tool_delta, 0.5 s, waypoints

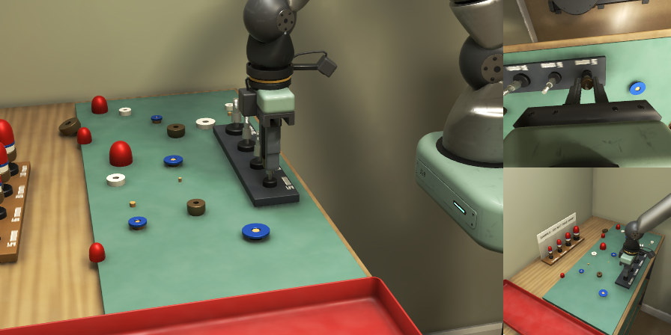R 24 501 1148, 0 100 0, 24 0 -97, 22. Camera 1435, 0 41 91, 100 1 0

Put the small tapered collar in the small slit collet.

R500500506500500500478
